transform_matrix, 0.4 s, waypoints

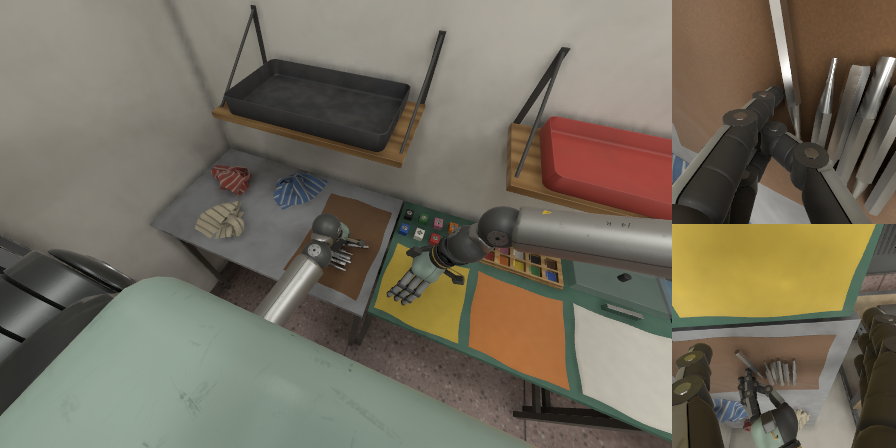R 462 -42 107, 0 34 -94, -100 0 0, 126, tips 0 -75 145, 23 74 147, 0 74 147, -23 74 147. L 542 190 22, 42 0 -91, -91 2 -42, 0, tips 0 -25 136, 23 -10 155, 0 -33 156, -23 -9 155. Base. Head 23 54. Camera 122 28 758, 53 23 -81, 39 -92 0
right matrix: 0.001 -1.000 0.001 0.462 -0.939 0.000 0.344 -0.042 -0.344 -0.001 -0.939 0.107; gripper: 0.126; thumb: 0.000 -0.075 0.145; index: 0.023 0.074 0.147; middle: 0.000 0.074 0.147; ring: -0.023 0.074 0.147
left matrix: -0.022 -0.906 0.422 0.542 -1.000 0.023 -0.003 0.190 -0.007 -0.422 -0.907 0.022; gripper: 0.000; thumb: 0.000 -0.025 0.136; index: 0.023 -0.010 0.155; middle: 0.000 -0.033 0.156; ring: -0.023 -0.009 0.155
base: 0.000 0.000 0.000
head: 0.397 0.950

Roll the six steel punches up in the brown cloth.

right matrix: 0.001 -1.000 0.001 0.462 -0.939 0.000 0.343 -0.042 -0.343 -0.001 -0.939 0.107
left matrix: -0.009 -0.907 0.421 0.531 -1.000 0.010 0.001 0.189 -0.005 -0.421 -0.907 0.023; thumb: 0.000 -0.032 0.130; index: 0.023 -0.009 0.155; middle: 0.000 -0.022 0.155; ring: -0.023 -0.010 0.155
head: 0.395 0.948
